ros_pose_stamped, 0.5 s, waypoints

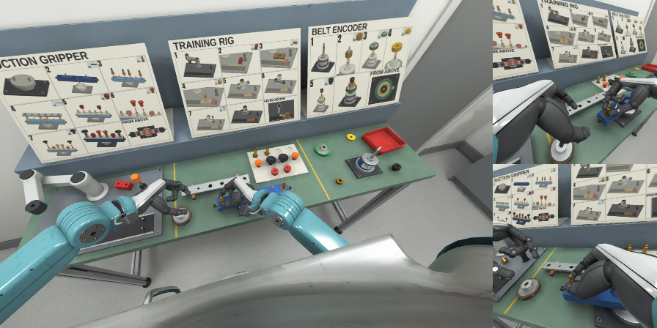R 367 -7 75, 8 73 -67, 99 -12 -1, 0, tips 15 36 124, 16 58 125, 7 45 65. L 370 98 112, -15 -65 -74, -98 22 0, 27, tips 15 -18 124, 16 -76 125, 6 -43 75. Base. Head -14 54. Camera 106 -18 615, 56 -14 -81, -25 -97 0
right_pose: {position: {x: 0.3668, y: -0.0068, z: 0.0753}, orientation: {x: -0.684, y: -0.607, z: -0.299, w: 0.271}}
right_gripper: {position: 0.0004}
right_thumb: {thumb_x: 0.0153, thumb_y: 0.0360, thumb_z: 0.1239}
right_index: {index_x: 0.0162, index_y: 0.0582, index_z: 0.1250}
right_middle: {middle_x: 0.0066, middle_y: 0.0447, middle_z: 0.0653}
left_pose: {position: {x: 0.3700, y: 0.0979, z: 0.1122}, orientation: {x: 0.584, y: -0.728, z: 0.223, w: 0.281}}
left_gripper: {position: 0.0270}
left_thumb: {thumb_x: 0.0152, thumb_y: -0.0180, thumb_z: 0.1241}
left_index: {index_x: 0.0156, index_y: -0.0764, index_z: 0.1251}
left_middle: {middle_x: 0.0060, middle_y: -0.0435, middle_z: 0.0746}
base: {forward: 0.0000, left: 0.0000, turn_left: 0.000}
head: {pan: -0.250, tilt: 0.950}

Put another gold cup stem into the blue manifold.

right_pose: {position: {x: 0.3669, y: -0.0066, z: 0.0733}, orientation: {x: -0.684, y: -0.607, z: -0.301, w: 0.271}}
right_gripper: {position: 0.0020}
right_thumb: {thumb_x: 0.0159, thumb_y: 0.0351, thumb_z: 0.1239}
right_index: {index_x: 0.0162, index_y: 0.0593, index_z: 0.1250}
right_middle: {middle_x: 0.0065, middle_y: 0.0447, middle_z: 0.0651}
left_gripper: {position: 0.0273}
left_thumb: {thumb_x: 0.0153, thumb_y: -0.0176, thumb_z: 0.1242}
left_index: {index_x: 0.0156, index_y: -0.0767, index_z: 0.1251}
left_middle: {middle_x: 0.0060, middle_y: -0.0442, middle_z: 0.0741}
base: {forward: -0.0002, left: 0.0002, turn_left: 0.000}
